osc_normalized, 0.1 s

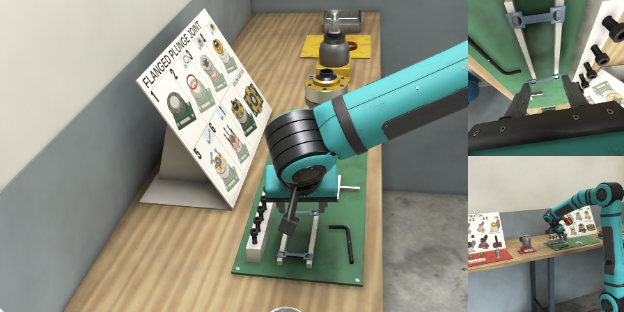R 665 -86 855, 0 -54 -84, 100 1 0, 57. Camera 654 687 1427, 13 -85 -51, -99 -11 -8

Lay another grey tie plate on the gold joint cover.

[-0.028, -0.132, 0.028, -0.006, -0.008, 0.125, 0.02]
